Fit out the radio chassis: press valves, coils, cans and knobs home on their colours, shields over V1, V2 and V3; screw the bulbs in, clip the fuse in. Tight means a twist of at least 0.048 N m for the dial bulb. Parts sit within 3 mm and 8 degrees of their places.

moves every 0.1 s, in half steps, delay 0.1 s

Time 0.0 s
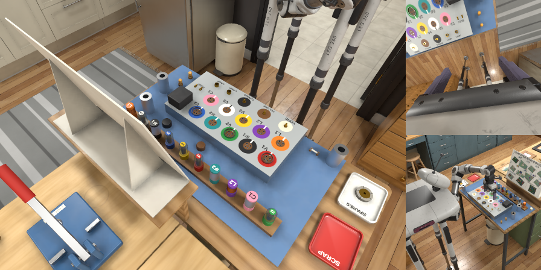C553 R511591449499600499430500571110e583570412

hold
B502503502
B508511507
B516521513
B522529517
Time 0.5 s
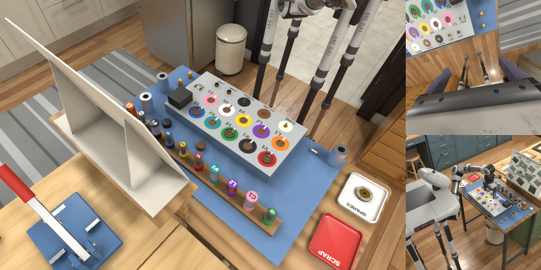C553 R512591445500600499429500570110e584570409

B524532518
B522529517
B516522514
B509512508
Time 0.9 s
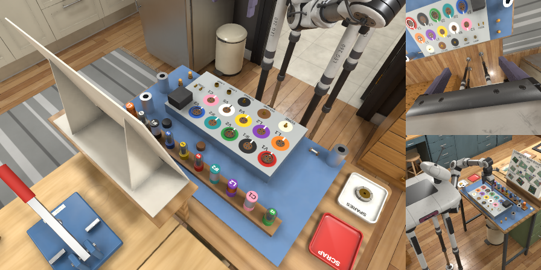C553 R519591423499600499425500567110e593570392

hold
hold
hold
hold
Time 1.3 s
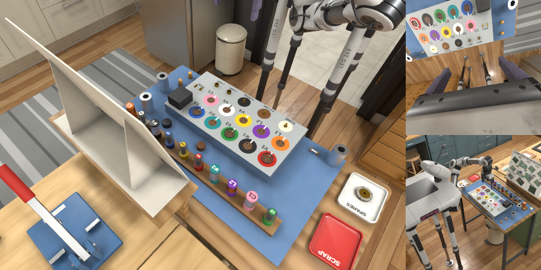C553 R520591420499600499425500566110e595570388

hold
hold
R498502499500500500460
R493514487500500500460
R485530471500500500460
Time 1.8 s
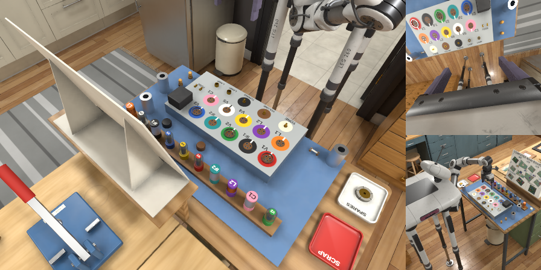C553 R520591420499600499425500566110e595570388

R471548450500500500460
R462562432500500500460
R456570423500500500470
R454572419e485538481
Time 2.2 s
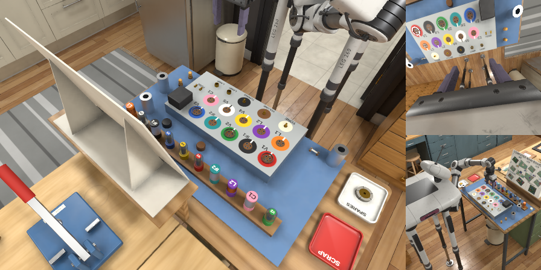C553 R514603408500600500425500566059e592579383

R454570419
R456570420
R454570419
R454570419
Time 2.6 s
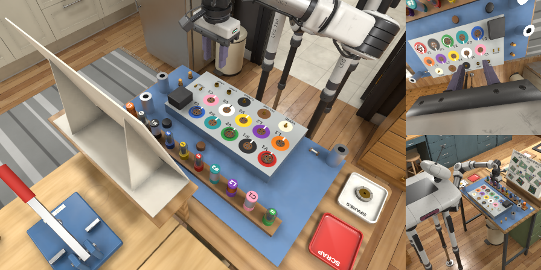C553 R504618391500600500425500566042e587587379

R453568420
R454568419
R454570419
R454570419
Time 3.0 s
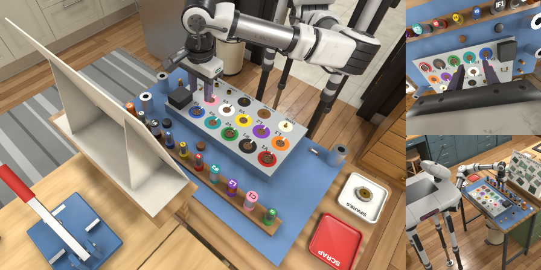C553 R496630376500600500425500566042e582593377

R454570419
R456568423
R465554440
R476538459
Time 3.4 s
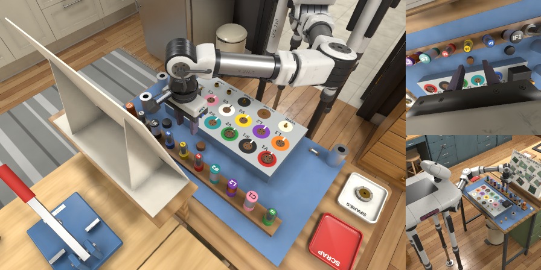C553 R486647358500600500425500566042e571603376

R488518480
hold
hold
hold
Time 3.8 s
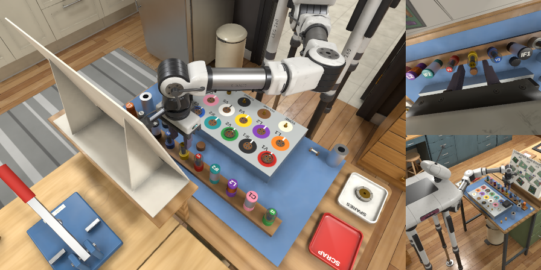C553 R483650354500600500425500566042e569604377

hold
R504512498499500502500
R507524498
R506524499
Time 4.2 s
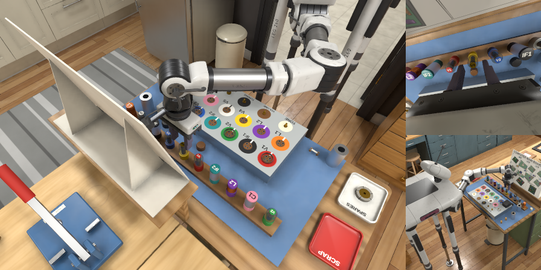C553 R484653354499600499425500566042e570605376

R502516501
R499528502
R500542500
R500542500
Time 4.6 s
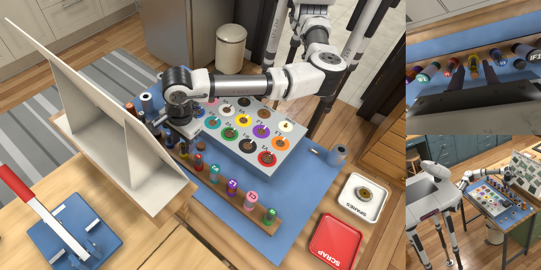C553 R484659354499600499425500566042e571608376

R500528500
R500514500
hold
hold
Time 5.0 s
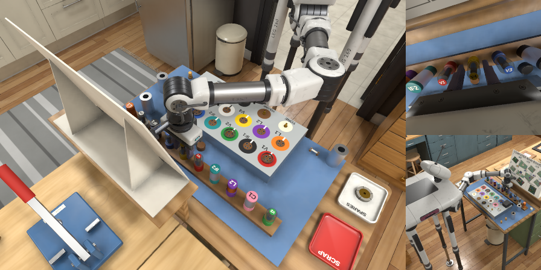C553 R484663354499600499425500566042e571610375

R500500500500500500460
hold
hold
hold
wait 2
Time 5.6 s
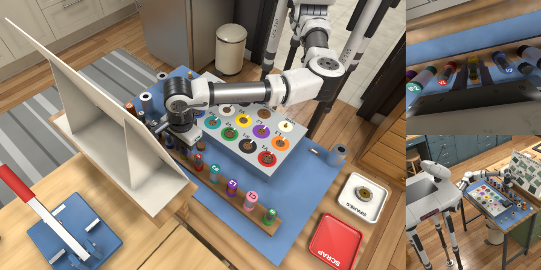C553 R484663354499600499425500566026e571610375

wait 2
R500482500
R503462502
R519436512
R537426524
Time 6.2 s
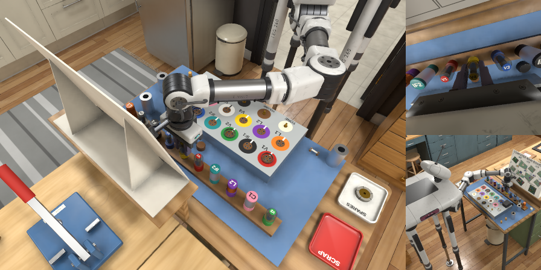C553 R485658355499600499425500566026e573606376

R561440535
R580468547
R591490556
R594498558
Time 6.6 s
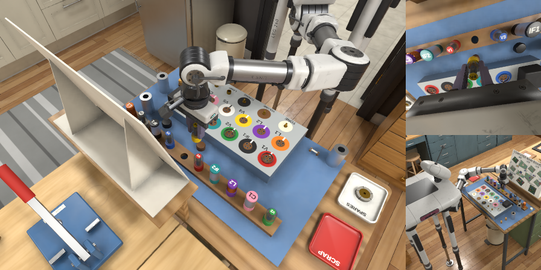C553 R499647363499600498425500566026e589602375

R595502556
R595502556
R591502556
R582502551
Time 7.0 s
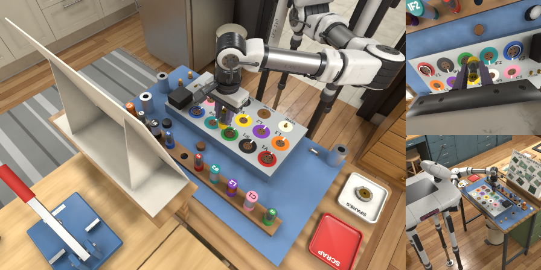C553 R518647375499600498425500566026e609602378

R562506538
R540508523
R519508512
R506504505501500498500
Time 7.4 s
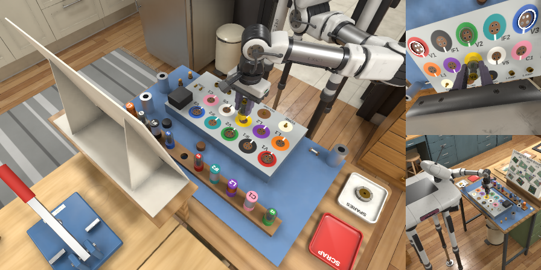C553 R530648382499600499425500566026e619603381

hold
hold
R502508501500502500500
R503516502
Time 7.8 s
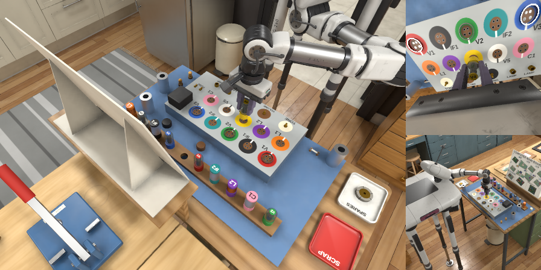C553 R530649382499600499425500566026e619604380

R503516502500502500500
R503514500
R500520500
R501526498
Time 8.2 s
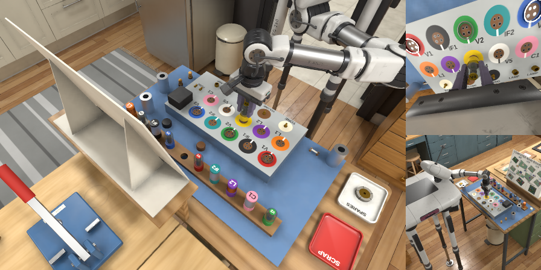C553 R531652383499600499426500567026e619605380

R501534498
R501536498
R500530500
hold
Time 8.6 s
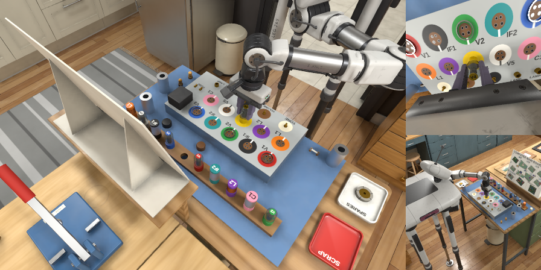C553 R531654383499600499425500567026e619607380

hold
R501514498
R501502498501500498516
R501500498
hold
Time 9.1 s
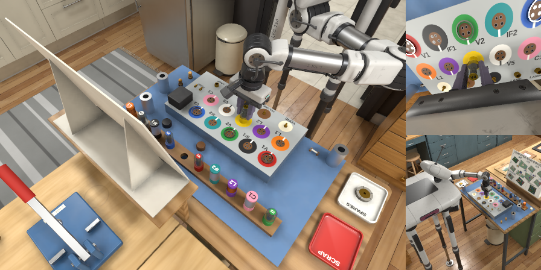C553 R531654383499600499425500566026e619606380

R501500498500502500500
hold
hold
hold
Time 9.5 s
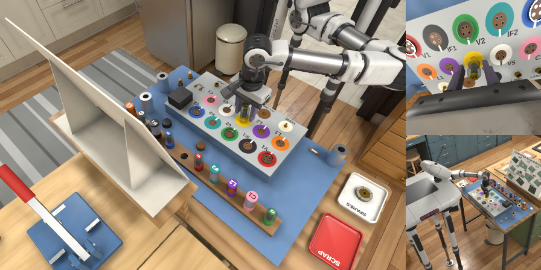C553 R531654383499600499426500567042e619606380

hold
R499482502
R499462502
R494442501
R484434501e482448504
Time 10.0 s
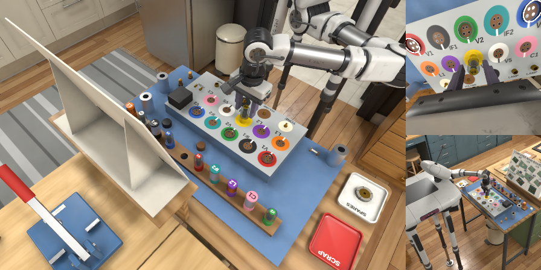C553 R530647383499600499426500567042e619603381

R459450501e459436501
R432476500e435450493
R410498501e412478483
R398506501
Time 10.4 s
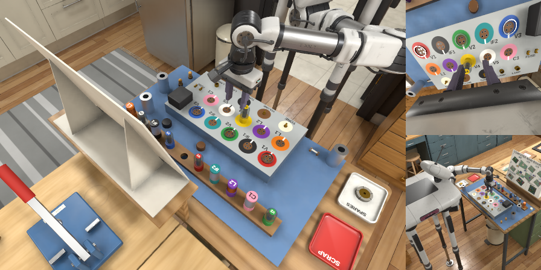C553 R517640383500600499426500567042e606593379

R392510502
R392514502499498502500
R392518502
R392520502
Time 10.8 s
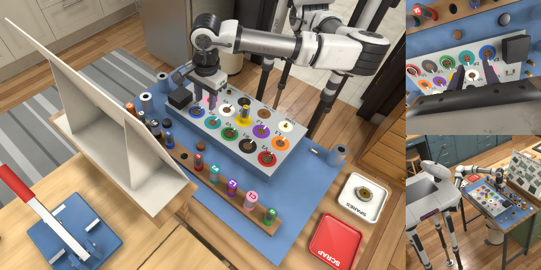C553 R495643383500600500425500566042e583593377

R392524502
R393524501
R393522501
R395520502
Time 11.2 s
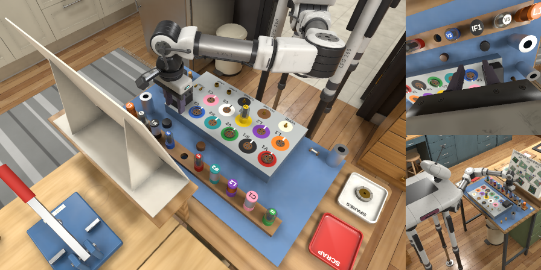C553 R472647383500600500425500566042e561597380

R398518501
R406512500
R429508500
R456506501
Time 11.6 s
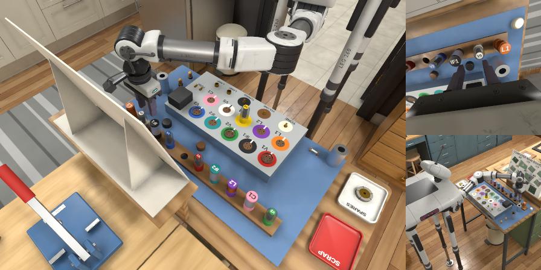C553 R453650384500600500425500566042e542599388

R480504500
R494502498
R500500497
hold
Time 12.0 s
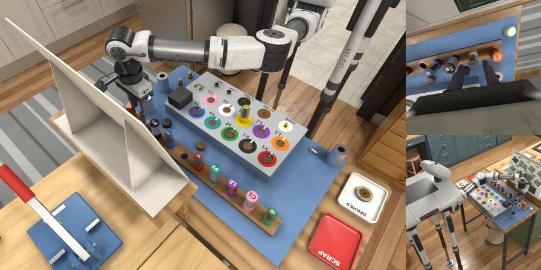C553 R450651384499600500425500566042e539600390

R500502500
R501516498
R501532498
R501546498
R500550500
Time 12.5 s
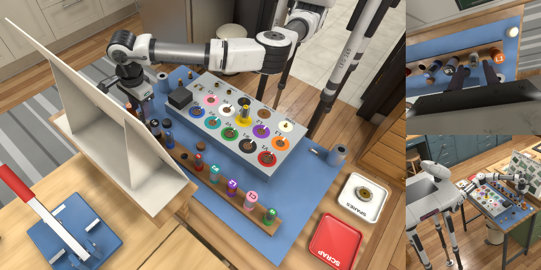C553 R450655383499600499425500566042e540603389

R500540500
R500528500
R500514500
hold
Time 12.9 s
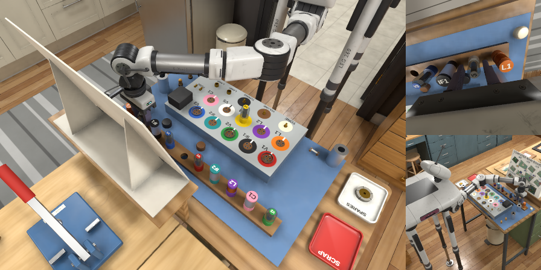C553 R450663383499600500425500566042e540606388

hold
R500498500500500500460
hold
hold
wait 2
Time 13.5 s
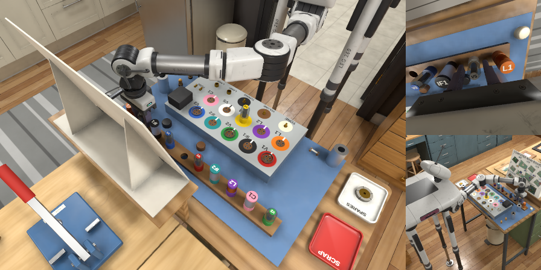C553 R450663383499600500425500566039e540606388

hold
hold
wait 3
R500484500
R503466500
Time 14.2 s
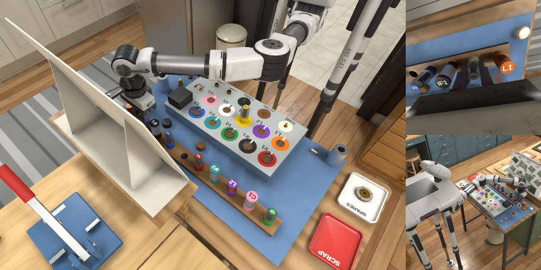C553 R450663383499600500425500566026e540605388

R516438502
R534422506
R554418509
R570428511
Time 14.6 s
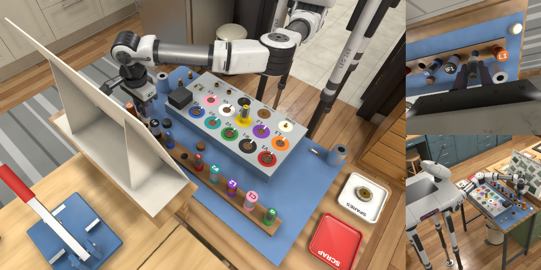C553 R455649384499600499425500566026e546597386

R584446512
R596464514
R603482514
R605496515
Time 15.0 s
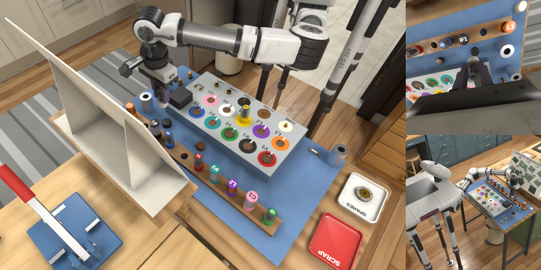C553 R471639387499600499425500566026e559592382

R605504515502500497500
R605510515
R603518514
R600528514
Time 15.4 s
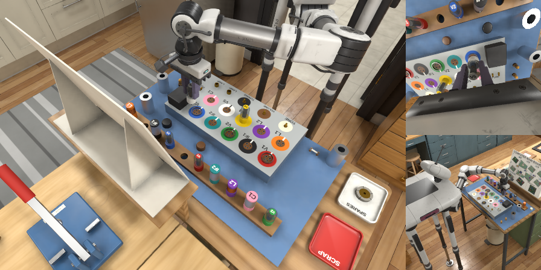C553 R495640390499600499425500567026e585592378

R596534514
R586536513
R564528509
R541518506
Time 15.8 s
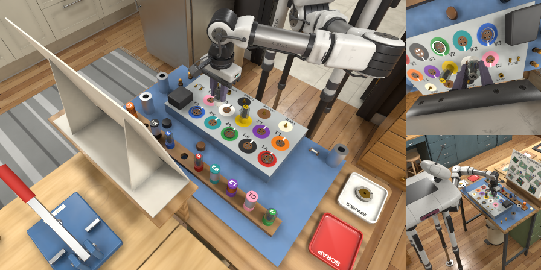C553 R512645393499600499425500566026e600595378

R519508505
R506502502
hold
hold
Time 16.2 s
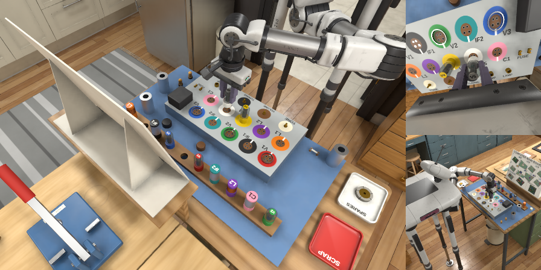C553 R518648394500600499425500567026e605596378

R500510500500504500500
R500520500499508502500
R498520499
R498514499500502500500
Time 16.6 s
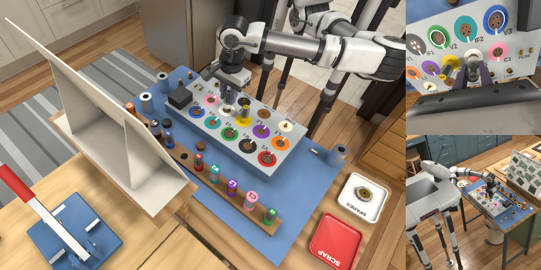C553 R518650394499600499428500569026e606598378

R500518500
R500526500
R500536500
R500542500
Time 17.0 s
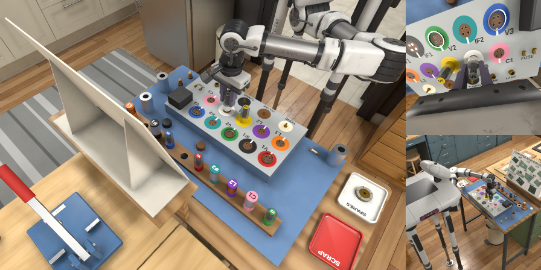C553 R518652394499600499427500569026e605599378

R500536500
hold
hold
R500514500
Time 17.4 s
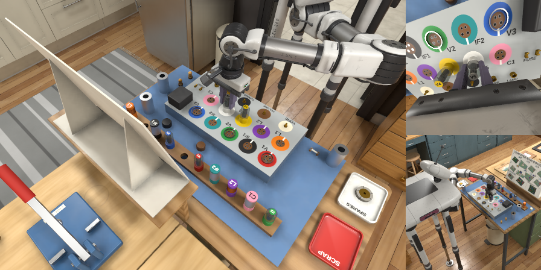C553 R518654394499600499427500569026e605600377

R500502500500502500516
R500500500
hold
hold
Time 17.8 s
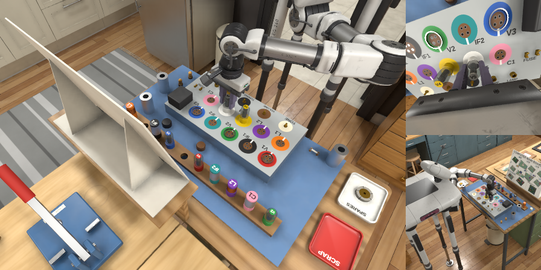C553 R518654394499600499428500569040e606600377

hold
hold
R500480500
R498458499
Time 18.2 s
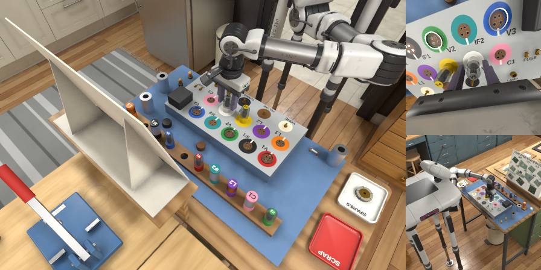C553 R518654394499600499428500569042e606600377

R487434490
R469426481
R444444464
R422474450500498500500
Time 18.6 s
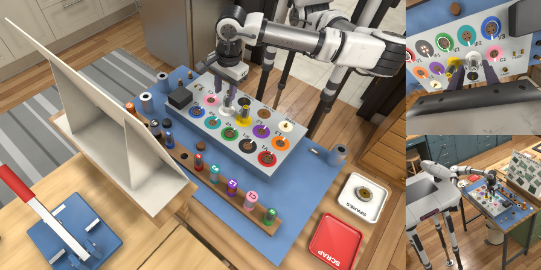C553 R513640391499600499428500569042e603594378

R410502440
R404518438500496500500
R405532439
R408542439
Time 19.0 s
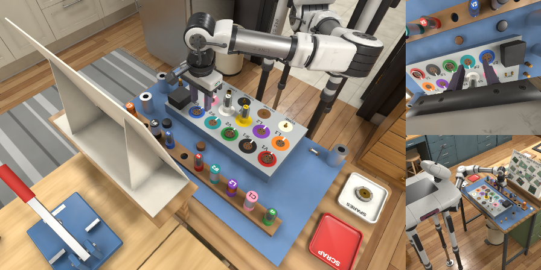C553 R492642377500600500426500568042e580595377

R410544440499498502500
R415538444
R435528457497498500500
R458518472
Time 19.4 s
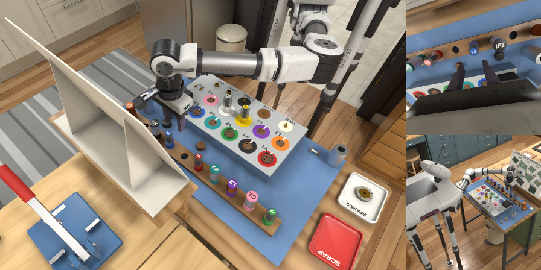C553 R477649367500600500426500567042e566599378

R481510485
R494504495
hold
hold
hold
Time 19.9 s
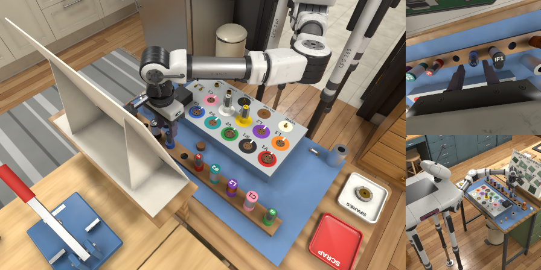C553 R473650364500600499425500567042e560601379

R500516500
R500534500
R500548500
R501550498
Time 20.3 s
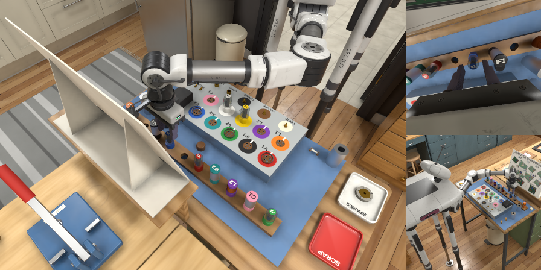C553 R473655364500600499425500567042e561602379

R501542498
R500530500
R500514500
hold
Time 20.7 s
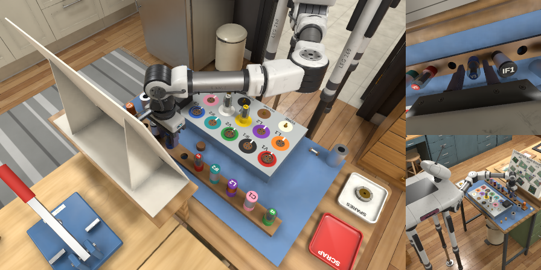C553 R473663364500600499425500567042e561607378

R500500500
R500500500502498501460
hold
R500500500500500500500
hold
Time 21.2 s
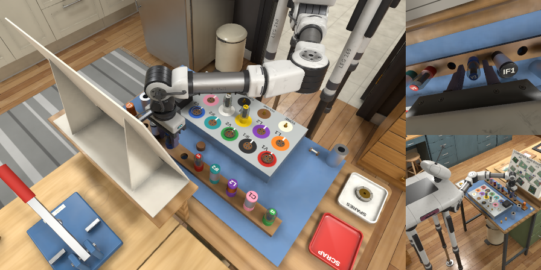C553 R473663364499600500425499566039e561607378

hold
hold
hold
hold
R502480501
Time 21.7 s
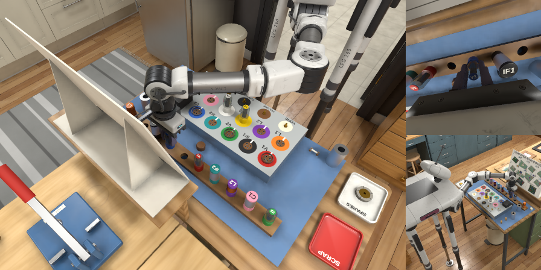C553 R473663364499600500425500566026e561607378

R505458504
R515432519
R529422540
R548440565
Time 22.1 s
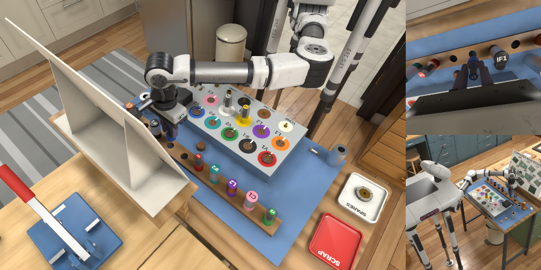C553 R476651368499600499425500566026e565600378

R563468582
R567488587e565478495
R562498583
R548508565
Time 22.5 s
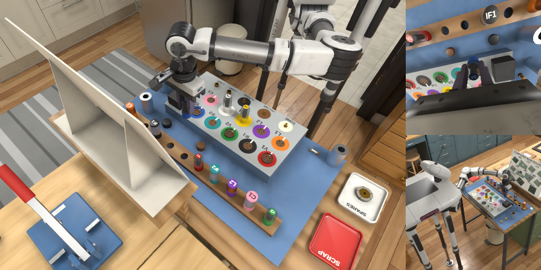C553 R489646386499600499425500566026e578595377

R531514542
R514512521
hold
hold
